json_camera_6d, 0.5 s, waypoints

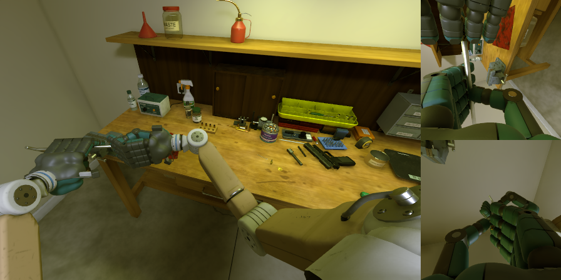R -309 18 601, -100 4 -6, 7 69 -72, 0, tips 0 -16 180, 43 9 183, 14 9 183, -14 9 183, -43 9 183. L -426 63 612, -6 -22 97, 3 97 23, 0, tips 0 -29 148, 43 -48 185, 14 -48 185, -14 -48 185, -43 -48 185. Camera 694, 0 -76 -65
{"right": {"position": [-0.309, 0.018, 0.601], "rotation": [-0.009, 0.719, 0.695, 0.071, 0.694, -0.717], "gripper": 0.000, "thumb": [0.000, -0.016, 0.180], "index": [0.043, 0.009, 0.183], "middle": [0.014, 0.009, 0.183], "ring": [-0.014, 0.009, 0.183], "little": [-0.043, 0.009, 0.183]}, "left": {"position": [-0.426, 0.063, 0.612], "rotation": [0.997, -0.042, 0.057, 0.029, 0.974, 0.227], "gripper": 0.000, "thumb": [0.000, -0.029, 0.148], "index": [0.043, -0.048, 0.185], "middle": [0.014, -0.048, 0.185], "ring": [-0.014, -0.048, 0.185], "little": [-0.043, -0.048, 0.185]}}

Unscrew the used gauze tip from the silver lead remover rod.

{"right": {"position": [-0.299, 0.017, 0.601], "rotation": [-0.008, 0.721, 0.693, 0.070, 0.692, -0.719], "gripper": 0.011, "thumb": [0.000, -0.025, 0.181], "index": [0.043, 0.014, 0.184], "middle": [0.014, 0.014, 0.184], "ring": [-0.014, 0.014, 0.184], "little": [-0.043, 0.014, 0.184]}, "left": {"position": [-0.426, 0.063, 0.612], "rotation": [0.998, -0.037, 0.055, 0.024, 0.973, 0.228], "gripper": 0.000, "thumb": [0.000, -0.034, 0.146], "index": [0.043, -0.037, 0.184], "middle": [0.014, -0.037, 0.184], "ring": [-0.014, -0.037, 0.184], "little": [-0.043, -0.037, 0.184]}}
